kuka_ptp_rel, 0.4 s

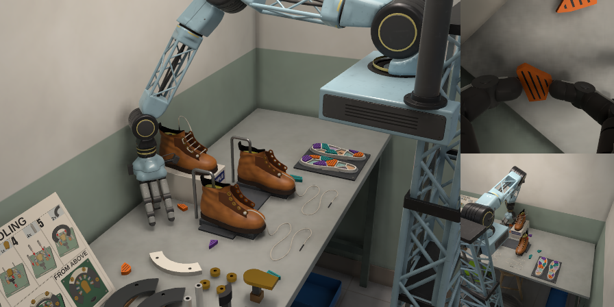R joints -2 79 26 81 -48 33 -93, 727 253 24, -3 2 -100, -82 56 4, 28, tips 0 -29 158, 30 105 172, 0 23 160, -30 105 171. Torso joints 794. Camera -323 1329 945, 51 -74 -45, -83 -55 -3

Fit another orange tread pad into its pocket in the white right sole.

PTP_REL {A1 0.02, A2 -4.20, A3 0.50, A4 4.13, A5 0.68, A6 0.26, A7 1.33}
GRIP(13.9)
SET_index({index_x 0.0, index_y 4.5, index_z -2.3})
SET_middle({middle_x 0.0, middle_y 0.0, middle_z 1.0})
SET_ring({ring_x 0.0, ring_y 3.3, ring_z -2.0})
